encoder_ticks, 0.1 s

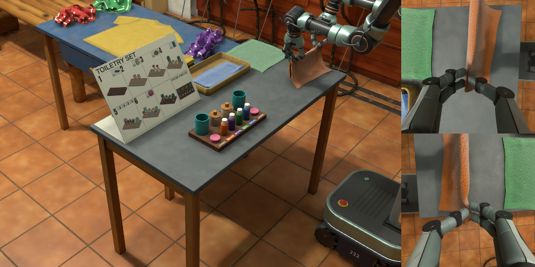R joints 16 -9 76 9 -86 0, 524 -98 114, 8 31 -95, 100 1 9, 0, tips 0 -7 142, 12 9 145, -12 9 145. L joints 16 -9 76 10 -86 1, 525 100 114, 9 -32 -94, -100 0 -9, 2, tips 0 8 143, 12 -11 145, -12 -11 146. Torso joints 862. Base. Camera -449 1777 1117, 54 -59 -60, -74 -68 1
2232,1945,2909,2152,1065,2052,0,0,-7,142,12,9,145,-12,9,145,2231,1951,2910,2162,1068,2058,2,0,8,143,12,-11,145,-12,-11,146,862,0,0,2048

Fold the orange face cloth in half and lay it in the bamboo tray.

2246,1945,2918,2154,1046,2059,0,0,7,135,12,-4,140,-12,-3,140,2247,1951,2917,2166,1047,2064,0,0,-5,136,12,3,139,-12,2,140,862,0,0,2048
